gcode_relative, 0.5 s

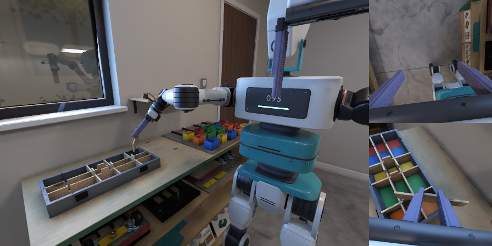R 355 -595 157, 52 -41 -75, -63 -78 0, 31. L 414 150 413, 0 0 -100, 0 -100 0, 128. Base. Camera 793 185 443, -70 -67 -26, -69 73 -2

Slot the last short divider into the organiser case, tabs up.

T1 G91 G1 X119.0 Y14.3 Z-1.5 A-0.1 B0.0 C10.6 S19.8
